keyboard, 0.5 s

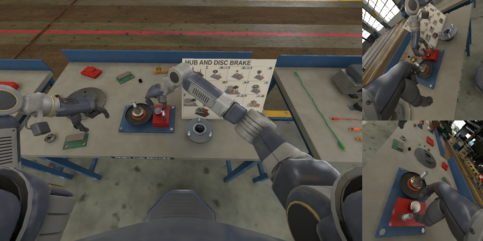R -113 541 428, 0 100 -2, -93 1 36, 46, tips 15 16 124, 24 77 126, 6 78 125, -10 41 60, -22 40 54. L -309 444 277, 0 100 1, -71 1 -71, 45, tips 15 -6 125, 15 -88 126, 6 -44 74, -10 -40 66, -21 -39 60. Base. Head 0 57. Camera 653, 0 84 54, 100 0 0

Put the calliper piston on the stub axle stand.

R> a1 r46 x1 ring 0 -1 4 little 1 0 5 L> x1
